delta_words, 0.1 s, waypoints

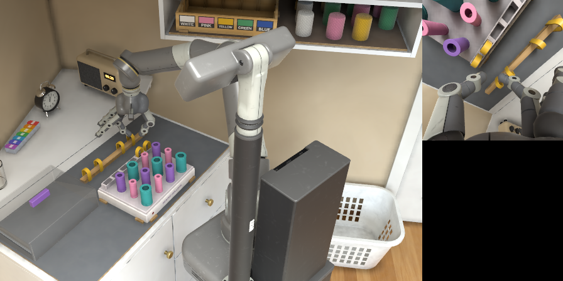R -263 1052 1367, -3 100 4, -100 -2 -3, 24, tips 0 -24 175, 30 124 157, 0 22 178, -30 125 157. Base. Camera 1986, 1 62 78, 100 -1 0

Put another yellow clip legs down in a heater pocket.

R left 7 down 16 away 30 tipaway 4 ccw 26 tipleft 2t500500500i500500500m500500500r500499501 B500500500
